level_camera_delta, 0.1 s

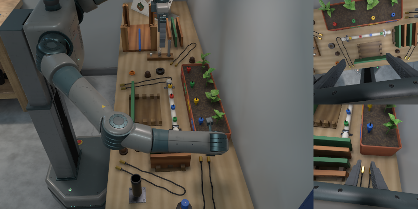R 208 940 748, 2 80 60, 100 0 -3, 29. L 20 618 1117, 0 100 0, 6 0 -100, 128. Base. Camera 1055, 0 68 73, 100 0 0

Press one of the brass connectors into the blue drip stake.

R500548500498500500500 L500500500500500500500 B500500500
